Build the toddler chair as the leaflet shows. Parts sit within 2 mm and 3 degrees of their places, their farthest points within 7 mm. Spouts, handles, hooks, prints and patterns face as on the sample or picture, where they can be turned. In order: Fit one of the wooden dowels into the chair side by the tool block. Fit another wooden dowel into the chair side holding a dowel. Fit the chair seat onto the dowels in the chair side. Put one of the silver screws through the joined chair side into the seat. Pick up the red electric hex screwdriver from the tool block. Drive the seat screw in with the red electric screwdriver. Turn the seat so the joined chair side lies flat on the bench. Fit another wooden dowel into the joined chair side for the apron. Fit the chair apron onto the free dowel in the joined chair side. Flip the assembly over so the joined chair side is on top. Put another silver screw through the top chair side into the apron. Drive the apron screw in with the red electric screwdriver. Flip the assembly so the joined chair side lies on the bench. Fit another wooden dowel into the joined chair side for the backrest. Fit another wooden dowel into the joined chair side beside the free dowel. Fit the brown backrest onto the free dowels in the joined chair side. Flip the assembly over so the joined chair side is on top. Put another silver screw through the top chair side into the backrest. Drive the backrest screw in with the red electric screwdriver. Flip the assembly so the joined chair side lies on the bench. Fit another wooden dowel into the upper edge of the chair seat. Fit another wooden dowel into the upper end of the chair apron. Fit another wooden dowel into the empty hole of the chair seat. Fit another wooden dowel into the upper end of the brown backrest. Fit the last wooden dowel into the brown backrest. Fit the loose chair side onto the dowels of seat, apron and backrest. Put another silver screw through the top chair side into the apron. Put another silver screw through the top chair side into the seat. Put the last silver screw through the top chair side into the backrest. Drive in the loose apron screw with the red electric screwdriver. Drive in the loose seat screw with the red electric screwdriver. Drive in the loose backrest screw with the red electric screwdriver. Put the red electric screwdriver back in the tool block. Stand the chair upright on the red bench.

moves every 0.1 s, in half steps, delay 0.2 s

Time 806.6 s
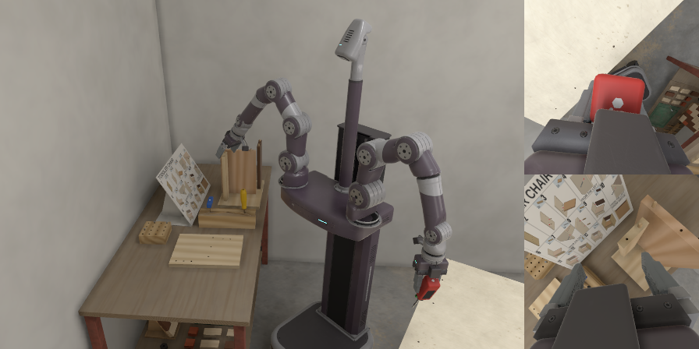C527 R453710713455583533562503578094e516614662 L636745514500600500400500498046e616627543

R435504395504460505500e494510479
R437504396502460504500e493514481 Le499500502
R437504396501460506500
R438502394501462506500
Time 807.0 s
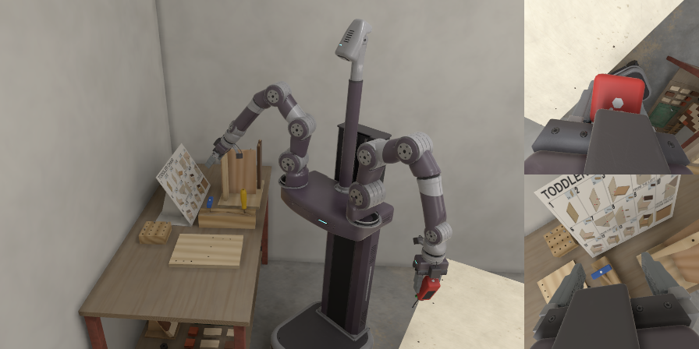C527 R440712691445581521537501593094e516617656 L636746514500600500400500498046e616627543

R440502395502468504500
R442504396501474503500
R440506398499480502500
R441510401499488502500
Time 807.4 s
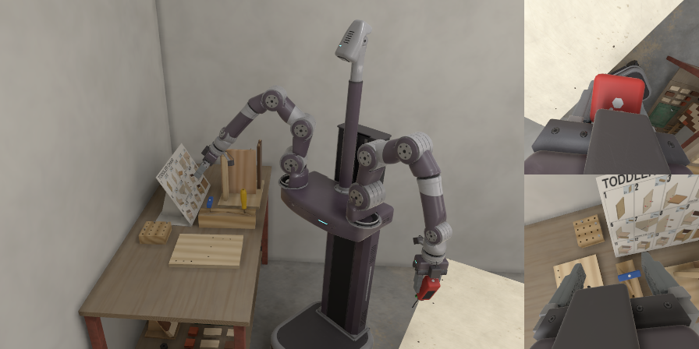C527 R427713669440579508513499599094e512620652 L636746514500600500400500498046e616627543

R442518404499492502500
R443530409
R444542417
R444558425
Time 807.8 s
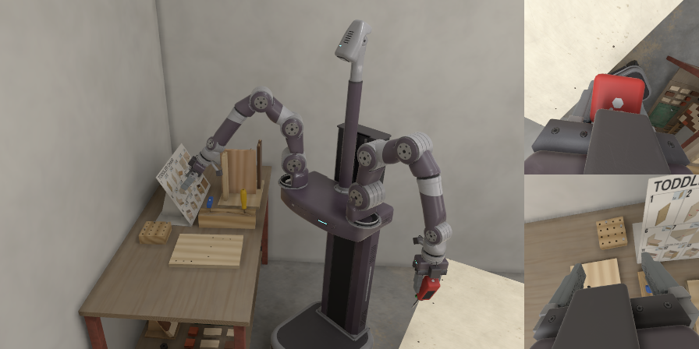C527 R415717648439579504505499600094e499620647 L636746514500600500400500498046e616627543

R447570431
R450578438
R454580443
R462588453
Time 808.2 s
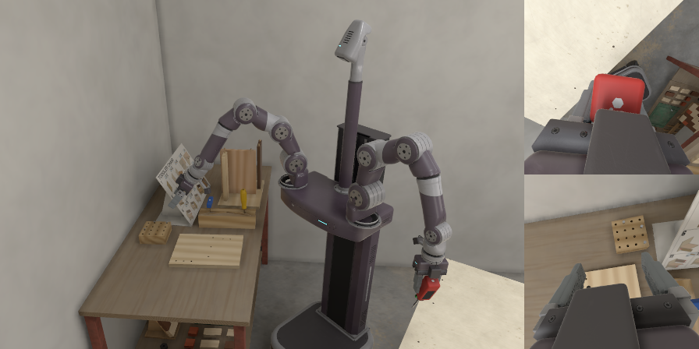C527 R403731633439579503505499600094e483629639 L636746514500600500400500498046e616627543

R469594467
R478600483
R486604496
R492596504
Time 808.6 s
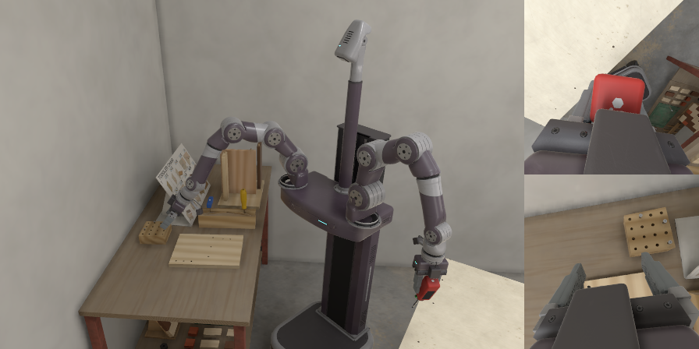C527 R395751624439579503504499600094e471646632 L636746514500600500400500498046e616627543

R496582507
R498560506
R499538504
R501516503
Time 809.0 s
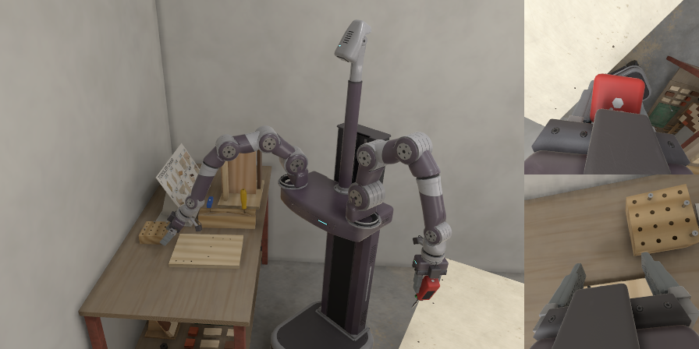C527 R394770624439579503504500600094e465664631 L636745514500600500400500498046e616627543

hold
hold
hold
hold
hold
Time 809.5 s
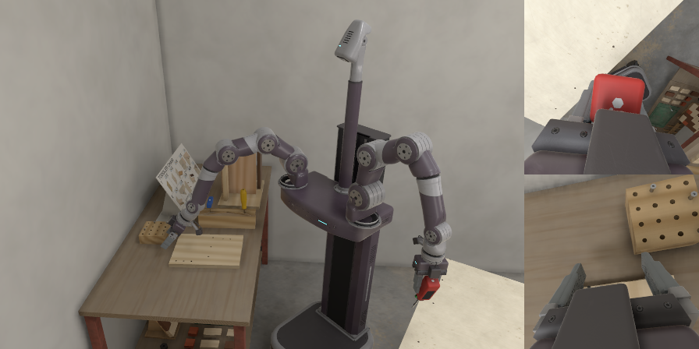C527 R394774624438579503504500600094e464669631 L636746514500600500400500498046e616627543

R501500503
hold
hold
R502498501
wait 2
R501504503
R501512503
R502524501
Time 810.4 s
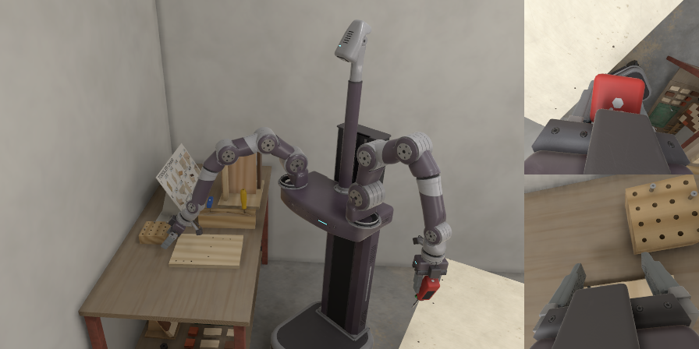C527 R394774625438579503504500600094e464669631 L636746514500600500400500498046e616627543

R502534501
R502536501500502500500
R502534501
R502524501
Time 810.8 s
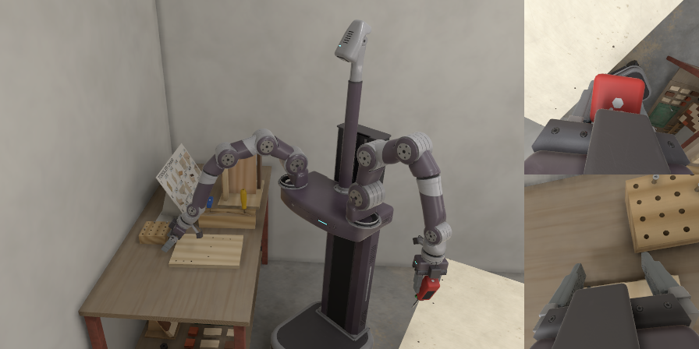C527 R394779625438579503504500600094e463674631 L636746514500600500400500498046e616627543

R502514501
R504506501
R512502501
R523498501499500497500
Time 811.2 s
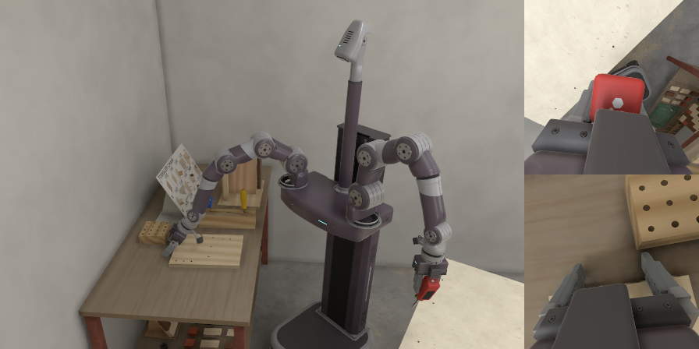C527 R394785625438579503505500600094e463679631 L636746514500600500400500498046e616627543

R536498500499500494500
R552498498498500492500
R572504497500500486500
R586510497501500481500
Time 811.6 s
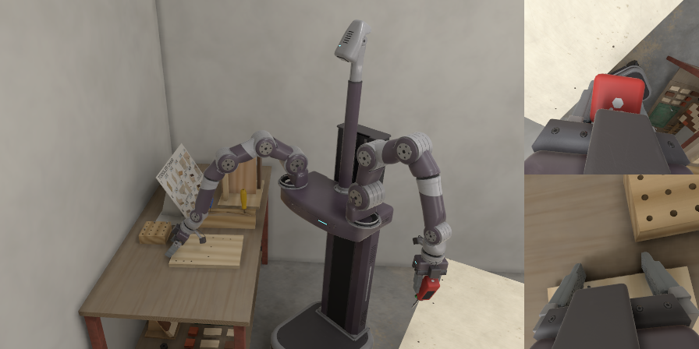C527 R398785624439580503505500600094e464677630 L636746514500600500400500498046e616627543

R595512498500500478500
R598514498499500476500
R593512497499500476500
R594514500499500476500
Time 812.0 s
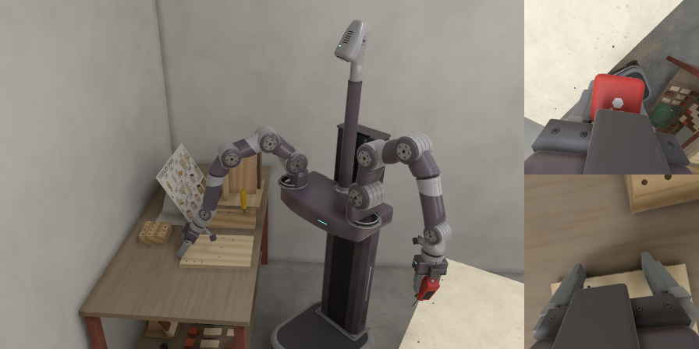C527 R410784623445584503505500600094e468671629 L636746514500600500400500498046e616627543

R589514499499500476500
R575512499499500480500
R564510502500500486500
R544506503502498489500
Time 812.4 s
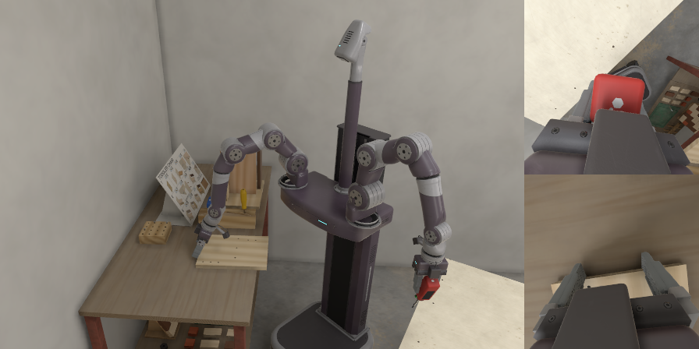C527 R427785622457590502505500600094e471666627 L636746514500600500400500498046e616627543

R532504502
R522504503
R515500503
R508486503499500497500
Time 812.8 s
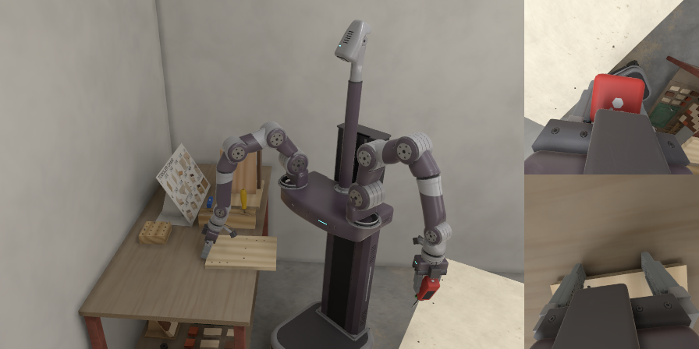C527 R437785622464593502505500600094e473664626 L636746514500600500400500498046e616627543

R499468502
R490454501
R489454502
R491464503
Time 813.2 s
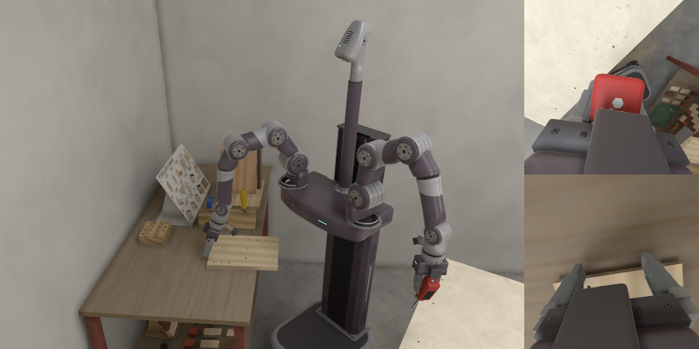C527 R439782622465594502505500600094e474661626 L636746514500600500400500498046e616627543

R493476503
R497488501
hold
hold
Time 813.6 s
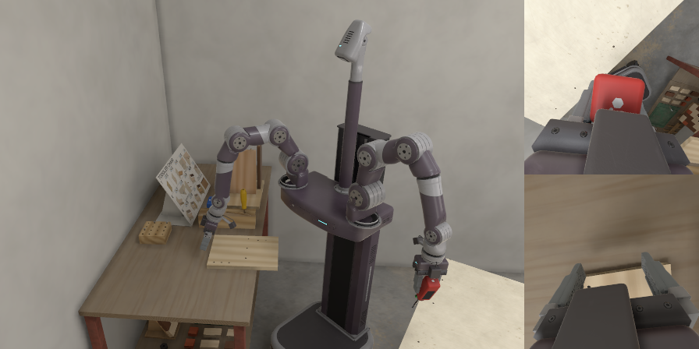C527 R437774622466594502505500600094e475653627 L636746514500600500400500498046e616627543

hold
R499486502 L499484502
R499472502 L500470500
R501458503 L502458501
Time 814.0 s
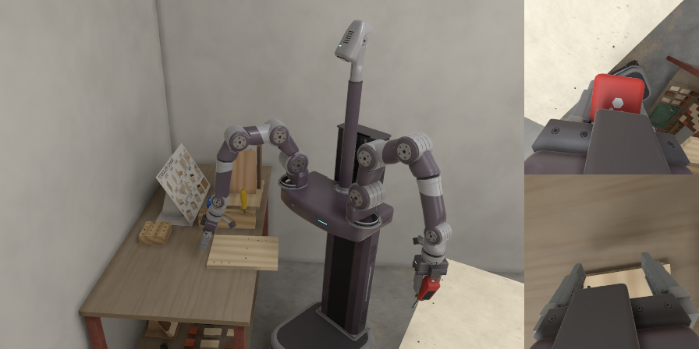C527 R437774622466594502505500600094e475653627 L636746514500600500400500498046e616627543

R501452503 L501452503
R501458503 L500456500
R499468502 L500466500
R500482500 L500480500
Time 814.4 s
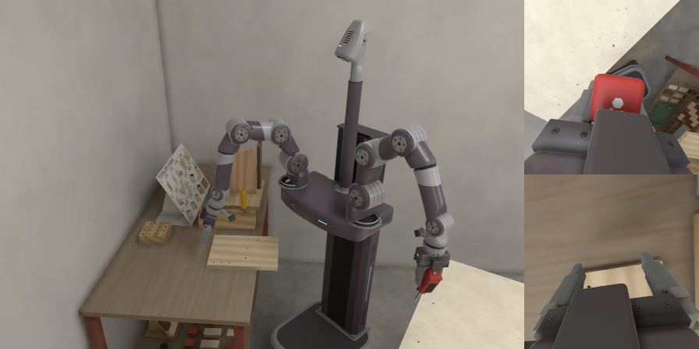C527 R437765622465594502505500600094e477645628 L636738514500600500400500498046e613623547

hold
hold
hold
hold
L501496503
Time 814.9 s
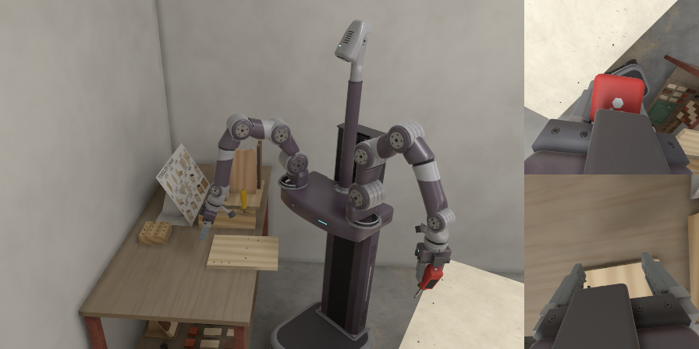C527 R437761622466594502505500600094e478641628 L636733514500600500400500498046e612621549

L502496504
L502496504
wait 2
B499501499
B496507490
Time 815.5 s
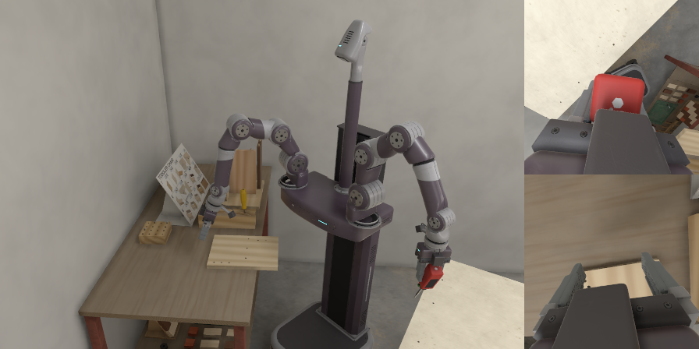C527 R437761622466594502505500600094e477641628 L636733514500600500400500498046e612621549

B489517474
B482529457
B478537445
B476540441
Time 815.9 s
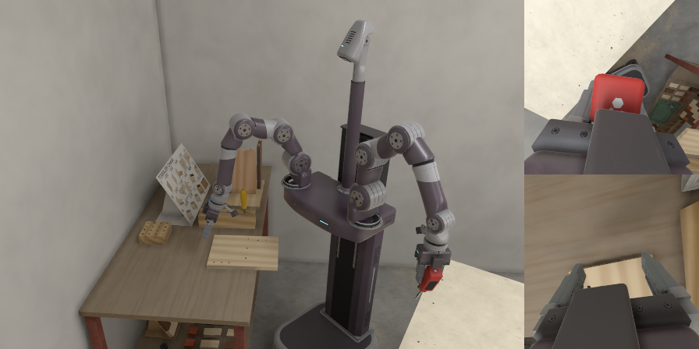C527 R441762628466594504510500599094e482641630 L635733510500600500400500503046e613621547

B477538444
B481531453
B487520468
B495508486
